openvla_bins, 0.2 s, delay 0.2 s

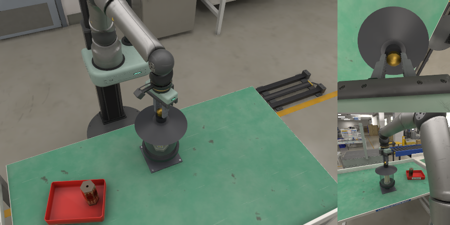R -28 -4 1070, -3 65 76, -70 -55 45, 29. Camera 1087, 2 -65 -76

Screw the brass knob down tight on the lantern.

128 128 128 126 181 189 0
